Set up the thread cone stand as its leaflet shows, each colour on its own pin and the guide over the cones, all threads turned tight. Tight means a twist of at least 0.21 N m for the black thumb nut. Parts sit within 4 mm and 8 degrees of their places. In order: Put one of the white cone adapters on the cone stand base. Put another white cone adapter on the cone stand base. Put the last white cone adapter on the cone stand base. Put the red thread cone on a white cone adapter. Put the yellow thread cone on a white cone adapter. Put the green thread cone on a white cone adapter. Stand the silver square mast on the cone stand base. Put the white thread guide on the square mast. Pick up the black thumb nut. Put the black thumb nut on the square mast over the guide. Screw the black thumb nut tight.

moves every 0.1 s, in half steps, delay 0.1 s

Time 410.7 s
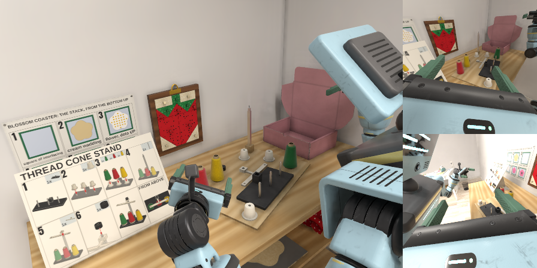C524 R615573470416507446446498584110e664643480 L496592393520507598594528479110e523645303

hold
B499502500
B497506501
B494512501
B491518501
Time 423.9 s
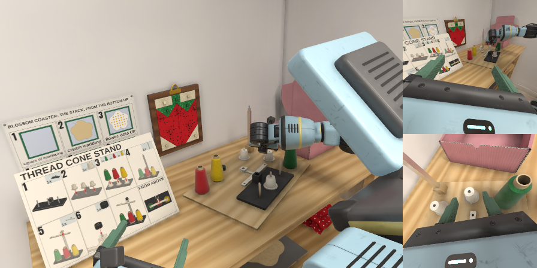C524 R563638510533564569590500457056e617598444 L470592344517507598594528482110e500645255

R499504501500500500500
hold
hold
hold
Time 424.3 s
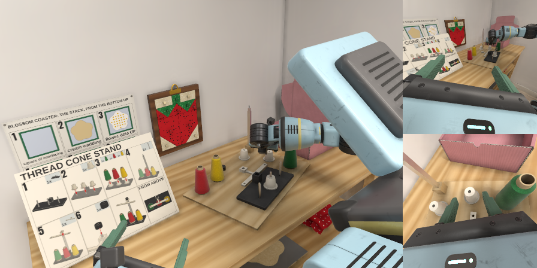C524 R563639510533564569590500457056e616599444 L471592344517507598594528482110e500645255

R503510509
R507520519
R510532529
R514538536
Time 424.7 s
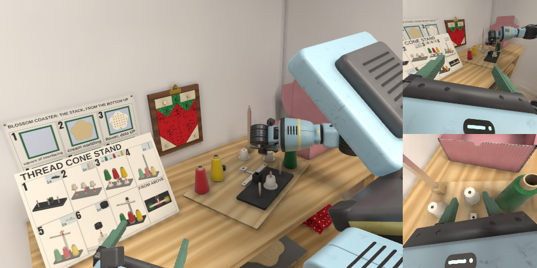C524 R563641512533564569590500457056e616600444 L471592344517507598594528482110e500645255

R515538533
R511530526501500499460
R507518516501500499460
R503510509500500500460
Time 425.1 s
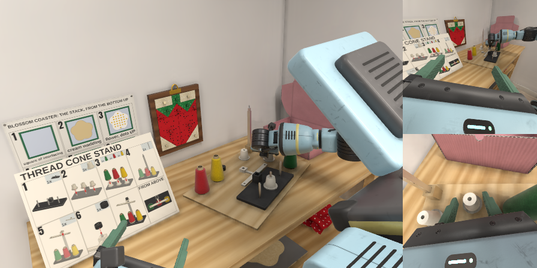C524 R566649519533564569590500457051e614604442 L471592344517507598594528482110e500645255

R501502504500498500463
hold
hold
hold
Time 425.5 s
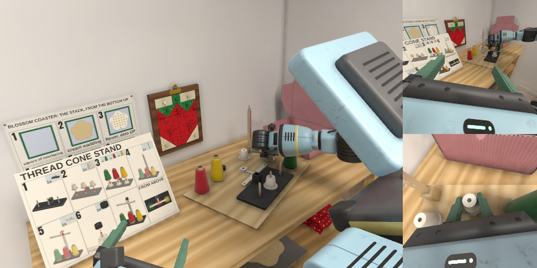C524 R567650520533564570591500458034e614605442 L471592344517507598594528482110e500645255

hold
R501490501
R501472499
R503442489499496501500
R504422475499490501500
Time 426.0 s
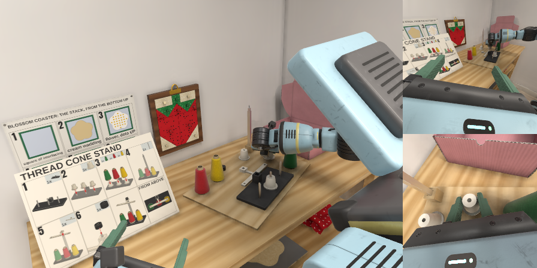C524 R567646520532564570591500458034e615603443 L470592344517507598594528482110e500645255

R506424459500482500500
R507442446500476500500
R510452438500474500500
R511456427499468499500
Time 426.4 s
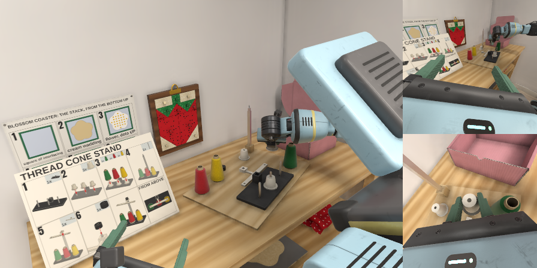C524 R568631510521564574596501472034e629595449 L471592344517507598594528482110e500645255

R511460415499462499500
R513468406499458499500
R513472397499454499500e575480507
R513482391497452500500
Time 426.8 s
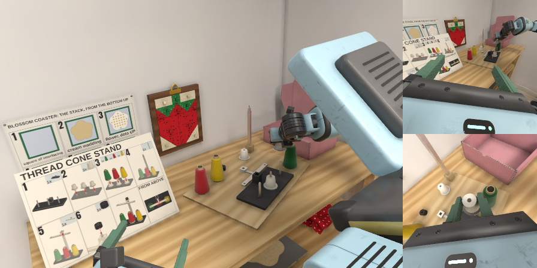C524 R570622491499564577600500501034e646591453 L471592344517507598594528482110e500645255

R512492393497450500500
R507512408499454499500
R502526429500462500500
R498528463499478501500
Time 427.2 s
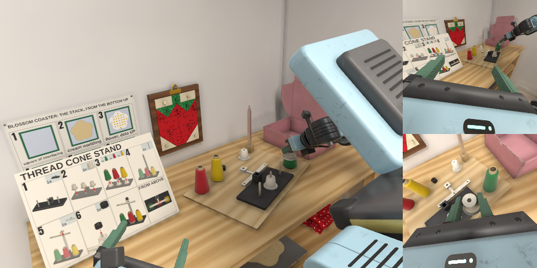C524 R572622470473564572594500535034e660590453 L471592344517507598594528482110e501645255

R498518489
R497510500499498499500
hold
hold
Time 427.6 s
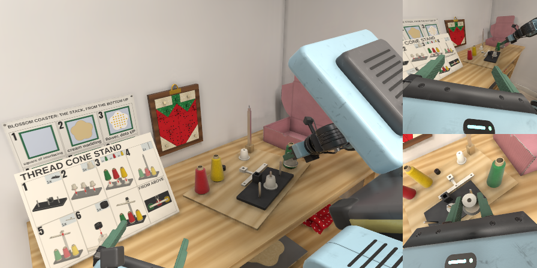C524 R572625468468564570591500541034e663592453 L471592344517507598594528482110e500645255

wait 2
R495500510
R492500521e497492500
R486502532
R482504539
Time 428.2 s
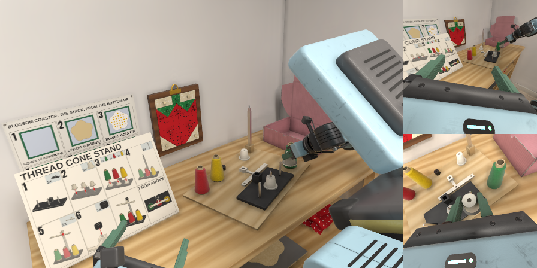C524 R571625470469564570591500541034e662592453 L471592344517507598594528482110e500645255

R480506540
R482508536
R488508525
R493510513
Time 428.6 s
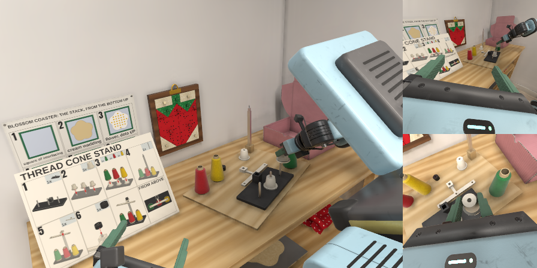C524 R567627478469565570591500541034e660593453 L471592344517507598594528482110e500645255

R497514506
R500516503
R500514500
R501512499
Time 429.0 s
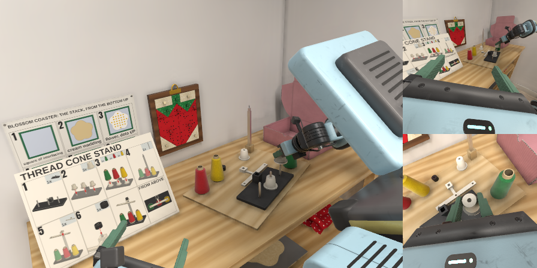C524 R566630480468564570591500541034e660594453 L471592344517507598594528482110e500645255

hold
R500502500
hold
hold
R500514500
